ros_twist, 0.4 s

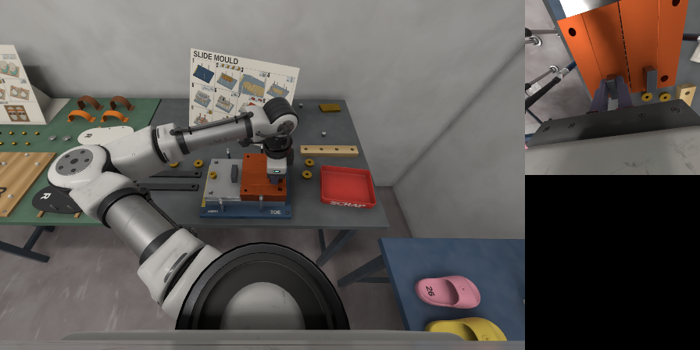R 603 -35 93, 0 0 -100, 100 -2 0, 16. Base. Head 0 54. Camera 243 0 608, 58 0 -81, 0 -100 0

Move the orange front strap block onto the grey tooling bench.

twist: {linear: {x: 0.000, y: -0.001, z: 0.088}, angular: {x: 0.00, y: 0.00, z: 0.00}}
gripper: {position: 0.000}
cmd_vel: {linear: {x: 0.000, y: 0.000}, angular: {z: 0.000}}
head: {pan: 0.00, tilt: 0.00}
